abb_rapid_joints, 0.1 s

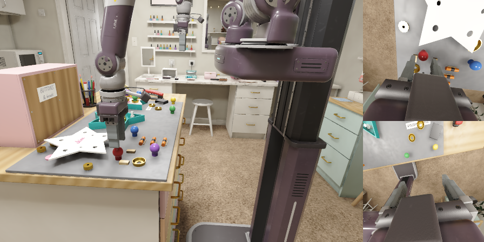R joints 42 7 16 120 0 37 -42, 286 -392 326, 0 0 -100, 0 -100 0, 94. L joints -2 48 34 84 1 15 1, 444 177 74, 0 0 -100, 0 -100 0, 41. Torso joints 870. Base. Camera 227 734 348, 5 -94 -35, -100 -6 2
T_ROB_R: MoveAbsJ [42.0,6.6,15.8,120.3,0.0,37.3,-42.0], vmax, fine, tool0;
T_ROB_R: g_MoveTo 94.0;
T_ROB_L: MoveAbsJ [-1.6,47.5,33.6,83.9,0.8,14.8,0.9], vmax, fine, tool0;
T_ROB_L: g_MoveTo 41.4;
Set_torso [870.1];
Set_base [0.0,0.0,0.0];

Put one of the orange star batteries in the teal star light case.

T_ROB_R: MoveAbsJ [42.0,6.6,15.8,120.3,-0.1,37.4,-42.0], vmax, fine, tool0;
T_ROB_L: MoveAbsJ [-1.5,49.9,33.6,82.1,0.6,14.2,0.9], vmax, fine, tool0;
Set_base [0.1,0.0,0.0];
